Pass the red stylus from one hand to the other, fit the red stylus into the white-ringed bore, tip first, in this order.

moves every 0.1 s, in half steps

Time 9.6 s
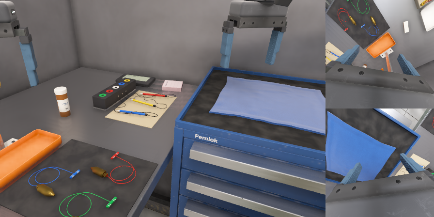C528 R550537374500600500404500471110e674499364 L430538338500600500404500471110e361501233

R502498498500500500460 L502496498500500500460
R502498500502500500460 L510498501500498500460
R500498502504500502460 L522502505500496500460
R498500504508500504460 L545508515500492500465
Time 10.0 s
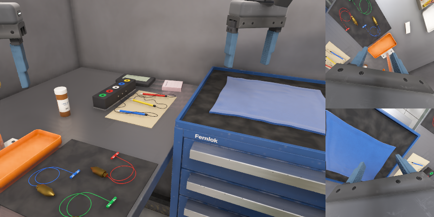C528 R549537375499600502404500471076e674499364 L433539339500600500405500469056e362501235

R498500508512498507460 L569512524502486502500
R495500514513498509471 L580516531502480502500e523478580
R493500514515498511500 L588518537502478502500e529478590
R491500513517498511500 L588518543502478500500e534478594
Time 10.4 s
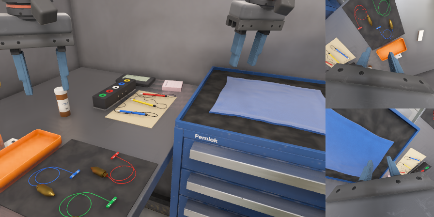C528 R547537378492599513405497469040e676500363 L451543347499600501411499455050e366496250

R491498513519498511500 L583520545502478500500
R491498513517500511500 L575520547502480500500
R489498511517500511500 L573520548502480500500
R489498513517498511500 L571520552502478500500e549488591
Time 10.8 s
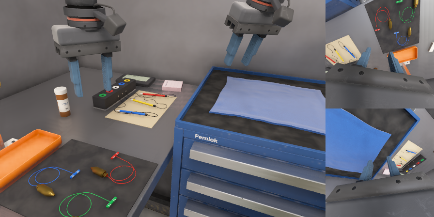C528 R545538381484595526406493468040e678502362 L467549358498600501420499441050e375493270

R491498513517498509500 L565520554502478502500
R491498512517498509500 L561520558502478502500
R489498511517498511500 L558522562502478500500
R489498513517498511500 L552520563502478500500
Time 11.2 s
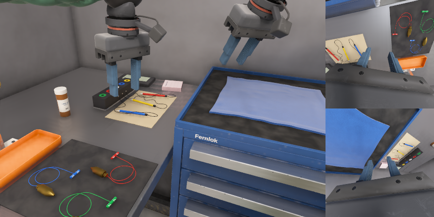C528 R543538385477590538407490466040e680504361 L481554372496600501431498428050e385491287

R487498511517498511500 L546518565502478500500e556502573
R487496511519498511500 L544520569502478500500e558504572
R489496511517498511500e504510500 L540518571502480500500e560510570
R489496511517498509500 L534520572502480502500
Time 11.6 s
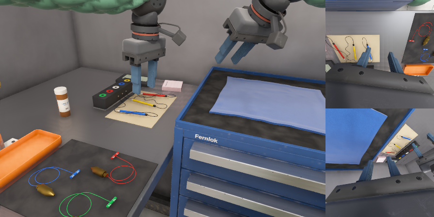C528 R540538388469582549408488463040e682506360 L490559388496600501444498417050e397490302

R487496511517500509500 L530520576504478502500
R487498511517500511500 L525520578504478500500
R487496511517498511500 L521520581502478500500e563518560
R487496511517498509500 L519520585502478500500
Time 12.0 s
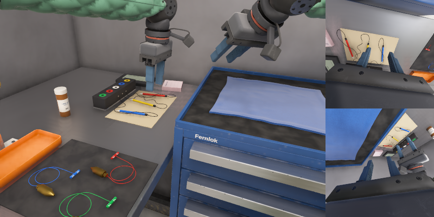C528 R538538391463572559409486460040e683508360 L496564406494600500459498409050e410493315

R487496509517498509500 L515518587504480502500
R487496509519498511500 L509520591504480502500
R489496511517498511500 L505518590504478500500e571530554
R489496509515498509500 L501518584502480500500e571528550
